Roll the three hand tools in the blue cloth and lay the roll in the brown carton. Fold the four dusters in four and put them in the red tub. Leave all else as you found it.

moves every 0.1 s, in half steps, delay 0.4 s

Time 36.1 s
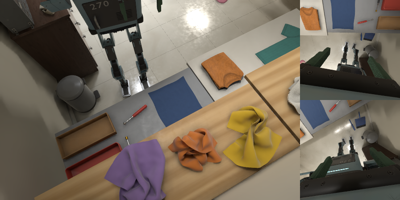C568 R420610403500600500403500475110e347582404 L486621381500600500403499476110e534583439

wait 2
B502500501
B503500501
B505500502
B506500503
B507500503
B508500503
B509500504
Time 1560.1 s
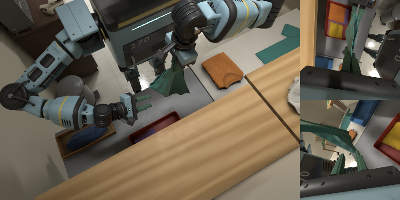C568 R489688326581541542503569427030e370650319 L513644338490599494455500589003e584616372

hold
R482492490500500500525 L500500500501500498500e499488504
R463486482 L500500500503500497500e495478506
R460482479 L500498500501500496500e495478506
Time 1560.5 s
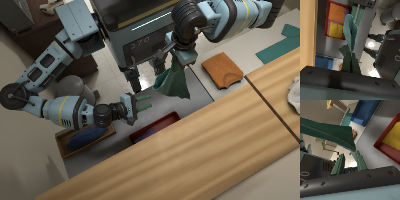C568 R489688326581541542503569427030e370650319 L513644338490599494455500589003e584616372

R467484483498500499500 L500500500501502496500e495484503
R476484488492496494500 L500500497503514497500e493492499
R482482490486492488500 L501498496503526497500
R484482491482490487500 L498498496501530496500e491492498
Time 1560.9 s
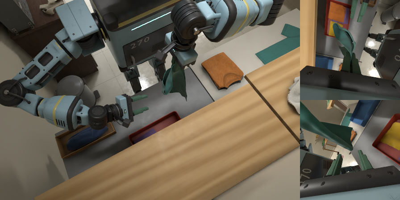C568 R484686324581541542503568427053e367649321 L513643338491600495455500589003e583613373

R485484493480490486500 L497498495500530497500e492484501
R488484493480490486500 L497496497500532497500
R490486494482490487500 L498498496501532496500
R493488496483492486500 L498500496501530496500e488494495
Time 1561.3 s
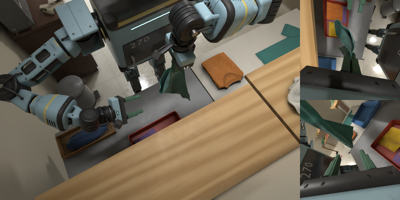C568 R479682321582540542508564423055e363647325 L513643338493600498464500593003e582611373

R494490498485492487500 L500500497500530497500e493486502
R496490499488492490500 L500498497500532497500e495482506
R496490499489492491500 L500500497500532497500
R497490497489494491500 L500500497498532499500
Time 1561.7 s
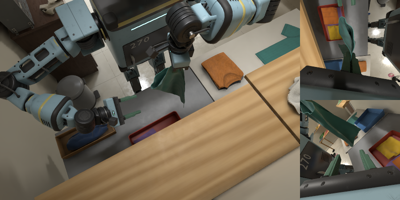C568 R476679320582537543520550416055e361646327 L512643337496600499488500599003e580610372

R497492497491494492500 L501502496498532499500e498504496
R497492497491492492500 L501500496500530497500e496490502
R497492497489492491500 L500500497500530497500e495482506
R497492497489494491500 L498500499497532497500
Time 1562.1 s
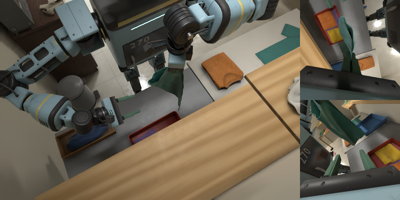C568 R475676319583534544530538413055e361645328 L512643336498600500515500599003e578607373

R497494500491494492500 L500502497498532499500
R498494499491494492500 L501502496498530499500
R500492497491494492500 L501502496498530499500
R498494499489494491500 L498502499500532497500e497502497
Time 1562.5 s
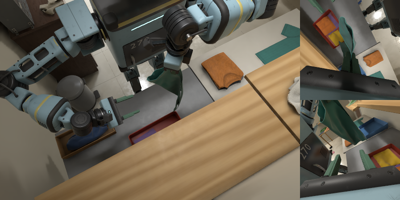C568 R474674319583532546537529412055e361645328 L512643335500600499538501593003e577606373

R498496499489492491500 L498502499500532497500e496488505
R498496499491492492500 L500502497498532499500e498480509
R498496499491494492500 L501502496498532499500
R500496500491494492500 L501504498500530497500
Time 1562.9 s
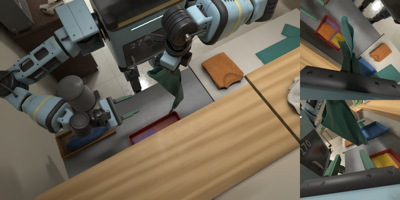C568 R474673318583531547543520412055e361645328 L512644335501600498559501581003e577608372

R500496500489494491500 L501502498498530499500
R501498498489492491500 L501504498498532499500
R501498498491492492500 L501504498498530499500
L498502499498518499500
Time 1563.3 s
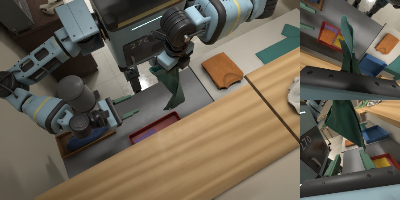C568 R474672318582529549548511413055e361646328 L512644334502600497577500564003e577606373

R500500500498500499500
hold
hold
hold
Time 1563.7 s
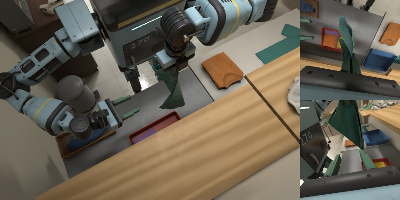C568 R474672318581528551553502415055e362646327 L512645334502600496588500547003e577608372

hold
hold
hold
hold
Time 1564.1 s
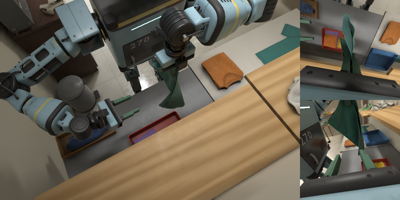C568 R474672318581528551553501415055e362646327 L512645334502600495589500545003e577608372

hold
hold
hold
hold
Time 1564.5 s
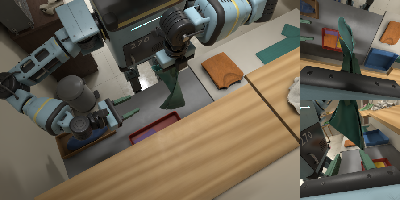C568 R474672318581528551553501415055e362646327 L512645334502600495589500545003e577608372

hold
hold
hold
hold
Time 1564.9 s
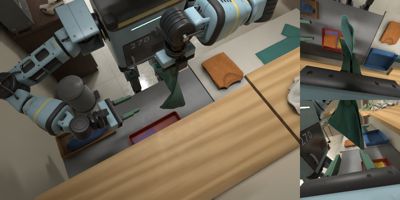C568 R474672318581528551553501415055e362646327 L512645334502600495589500545003e577608372

hold
hold
hold
hold
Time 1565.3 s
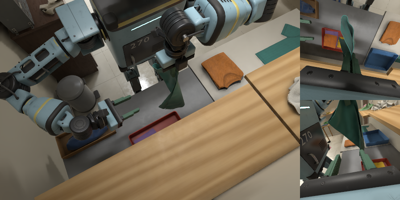C568 R474672318581528551553501415055e362646327 L512645334502600495589500545003e577608372

hold
hold
hold
hold
hold
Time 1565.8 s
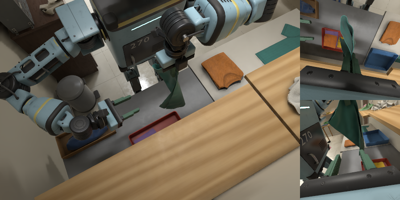C568 R474672318581528551553501415055e362646327 L512645334502600495589500545003e577608372

hold
hold
hold
hold
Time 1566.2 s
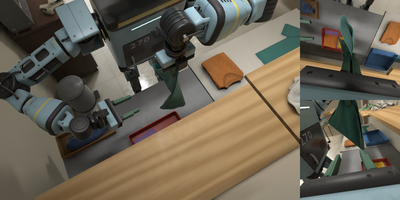C568 R474672318581528551553501415055e362646327 L512645334502600495589500545003e577608372

hold
hold
hold
hold
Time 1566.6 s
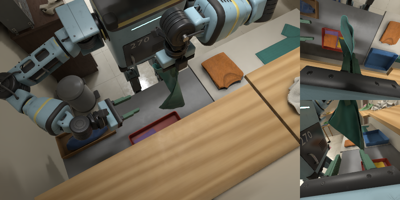C568 R474672318581528551553501415055e362646327 L512645334502600495589500545003e577608372

hold
R501494498500500500495 L502502501500490500500
R503488500499502502500 L502502501500480500500e499490504
R504486498497502503500 L500502500500478500500
R504486498499502504500 L500502500500478500500
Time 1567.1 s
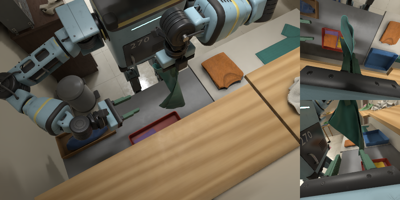C568 R474672318581528551553501415055e362646327 L512645334502600495589500545003e577608372

R504488498499502504500 L502504501502476501500
R504486498 L503502500502476501500
R503486500499502502500 L503502500500476500500
R503486500497502503500 L500502500500476500500
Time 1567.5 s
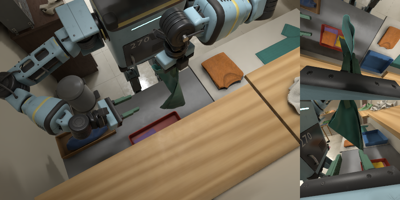C568 R474669318581530550552501415050e362646327 L512645334503600496582500557003e577607372

R503486500497502503500 L499502502500476500500
R504486498497502503500 L500502500500476500500e500490506
R504486498 L502504501500476500500
R504486498497500503500 L502502501502476501500
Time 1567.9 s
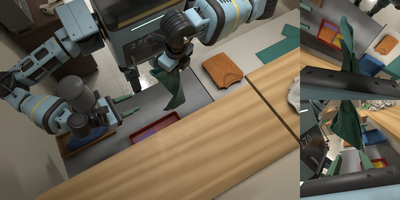C568 R475666317581532549551501414050e362645326 L512646334503600497570500571003e577606372

R504486498499502504500 L502502501502476501500
R504486498 L501502498499476502500
R503486500499502502500 L500504500499476502500
R503486500497502503500 L500502500500478500500
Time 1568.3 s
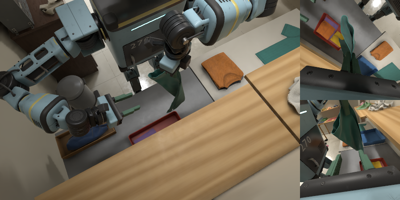C568 R476663317581534547550501413050e362644326 L512647334504600498556500583003e577605373

R504486498497502503500 L500502500500478500500
R504486498497502503500 L500502500500476500500e500492506
R504486498 L502504501502476501500
R503486500499500504500 L502502501502476501500
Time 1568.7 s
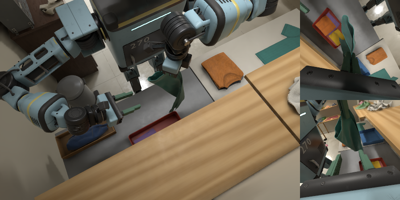C568 R477660317581537546549501413050e363644326 L513647334503600498540500592003e577604374

R504488498499502504500 L502504501500476500500
R504486498 L500502500500476500500
R503486500499502502500 L500502500500478500500
R503486500497502503500 L500502500500478500500e499492504
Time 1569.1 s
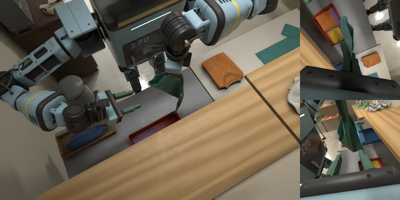C568 R478657316581539544548501412050e363643325 L513648334503600499522500597003e577603374

R504486498497502503500 L502502501500476500500
R504488498497502503500 L502502501500478500500
R501492498 L500502500500486503500
hold
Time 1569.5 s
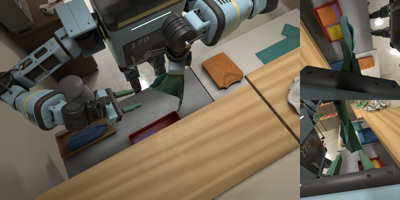C568 R478654316580542542546501411050e364642324 L513648334503600500505500600003e577602375

L500500500500500500500
hold
hold
hold
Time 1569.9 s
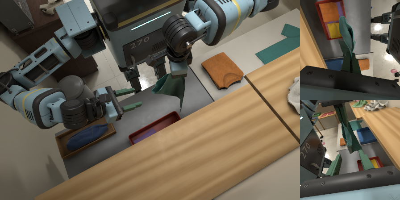C568 R479652316580544541545501411050e365642323 L513649334502600500491500600003e577601375

hold
hold
hold
hold
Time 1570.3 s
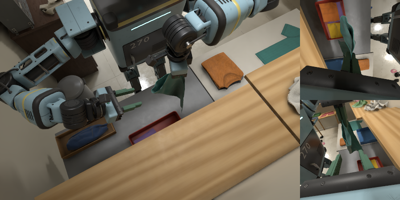C568 R479652316580544541545500411050e365642323 L513649334502600500492500600003e577601375

hold
hold
hold
hold
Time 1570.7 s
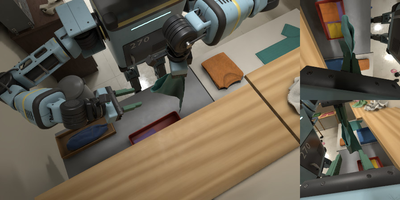C568 R479652316580544541545501411050e365642323 L513649334502600500492500600003e577601375

hold
hold
hold
hold
hold
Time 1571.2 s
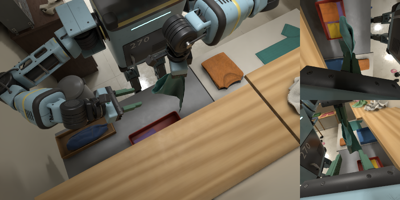C568 R479652316580544541545501411050e365642323 L513649334502600500492500600003e577601375

hold
R514504509502500501496
R526510516
R530514517
R528512516e514498486
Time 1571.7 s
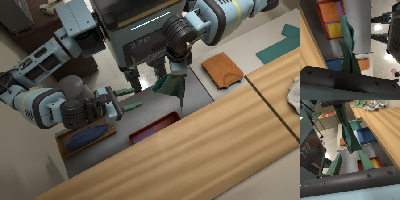C568 R479652316580544541545501411050e365642323 L513649334502600500492500600003e577601375

R527512518
R527512518498500499500
R528516516
R528514516
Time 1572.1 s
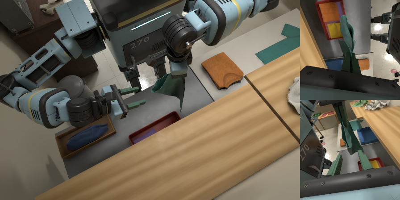C568 R483654319580544541545501411046e367643321 L513649334502600500492500600003e577601375

R528514516
R528516516
R528516516
R525516513
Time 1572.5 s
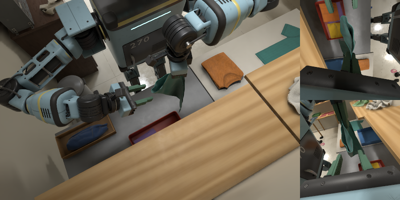C568 R490656322580544541545501411046e371643317 L513649334502600500492500600003e577601375

R515510507
hold
R500500500
hold
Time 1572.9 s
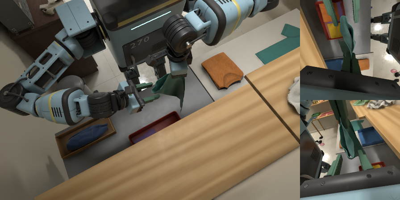C568 R495659325580544541545501411046e376644313 L513649334502600500492500600003e577601375

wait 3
R500500500500500500494
hold
R500500500500500500494
R500500500500500500494
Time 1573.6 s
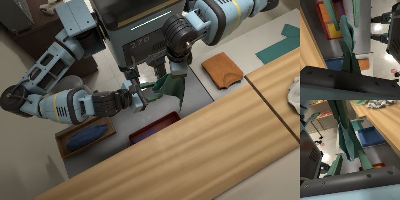C568 R498661327580544541545501411046e377645312 L513649334502600500492500600003e577601375

hold
R500500500500500500494
hold
R500500500500500500494
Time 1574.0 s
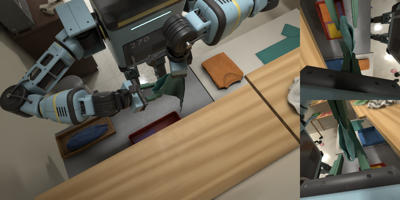C568 R498661327580544541545501411034e377645312 L513649334502600500492500600003e577601375

hold
hold
hold
hold
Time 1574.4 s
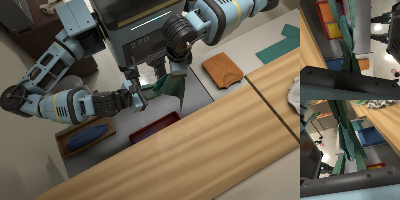C568 R498661327580544541545501411028e377645312 L513649334502600500492500600003e577601375

R500500500500500500494
hold
R500500500500500500494
hold
R500500500500500500497
hold
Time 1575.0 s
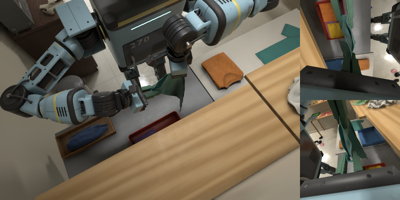C568 R498661327580544541545501411016e377645312 L513649334502600500492500600003e577601375

R500500500500500500497
hold
hold
hold
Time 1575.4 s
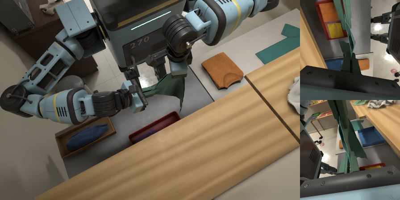C568 R498661327580544541545501411004e377645312 L513649334502600500492500600003e577601375

hold
R500500500500500500504
hold
hold
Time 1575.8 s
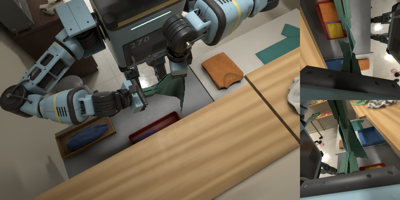C568 R498661327580544541545501411002e377645312 L513649334502600500492500600003e577601375

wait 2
R496502499496500505500 L499506502495494506500
R493502496489500509500 L499512502493488512500
R493504496485500511500 L499514502491488516500
R493504496485500511500e503480497 L497516500490488515500
R490504497488500511500e501480498 L497518500490488515500e527510515
R490504497488500511500 L496520502490488515500
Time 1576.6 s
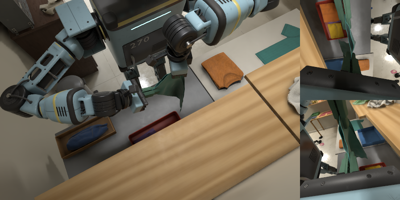C568 R497661327579545540545500411003e377645312 L513649334500600499490501600003e578602376

R490504497488500511500 L496520502490488515500
R491506498488500511500 L496524502493488515500
R490506497485502511500 L496524499490488515500
R490508497485502511500 L496524499486490514500
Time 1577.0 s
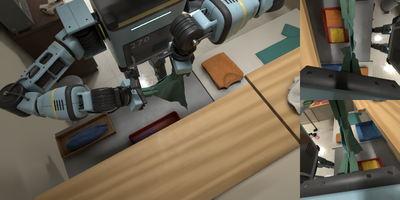C568 R496662326575556535545495411003e377641312 L512653334489599491480507598003e585605379

R491510498485502511500 L494526500486490514500
R491514498484504513500 L494528500487492513500
R490516497484504513500 L493530499487492513500
R488518498485502511500 L493534499486490514500e519518511
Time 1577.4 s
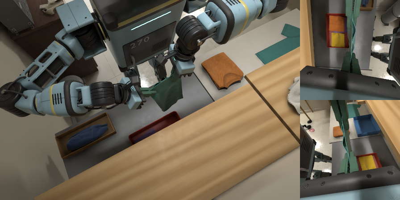C568 R494663325571564530546491411003e378639312 L511657335480597484472510595003e590608381

R488518498485502511500 L493536499486490514500e518518510
R490518499485502511500 L493532502487492513500
R494510498491502508500 L496518502492496506500
hold
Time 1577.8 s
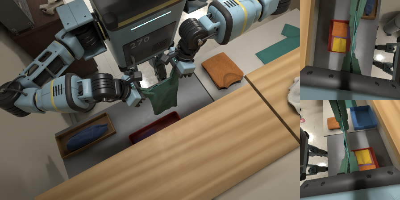C568 R492666325565573520544485412003e379637311 L510663334472592472464517592003e595613384

hold
hold
hold
hold
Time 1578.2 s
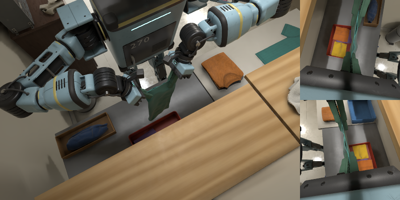C568 R490670324559580511545479413003e381636310 L508670334466585461456522587003e598617385

hold
L503500500
hold
hold
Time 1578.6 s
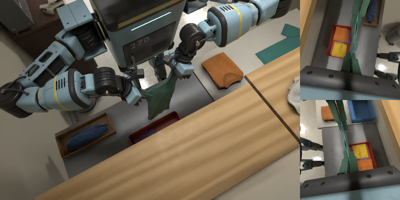C568 R490670324559580511544479413003e381636310 L508671334466585461456522587003e598617385

hold
hold
hold
hold
